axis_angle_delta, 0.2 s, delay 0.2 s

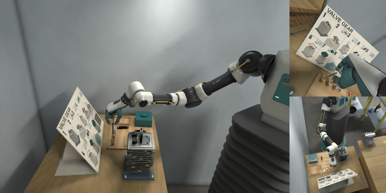R 521 -549 150, 6 -3 -100, 86 -50 7, 8, tips 15 30 124, 15 63 125, 6 44 74, -10 40 66, -22 39 59. Base. Camera 851 187 698, -52 -73 -43, -83 55 8

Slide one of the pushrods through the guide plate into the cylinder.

position: 0.0 0.0 -0.2; gripper: 0.4; thumb: 0.0 0.3 0.0; index: 0.0 -0.4 0.0; middle: 0.0 0.0 0.0; ring: 0.0 0.0 0.0; little: 0.0 0.0 -0.1
base: 0.0 0.0 0.0
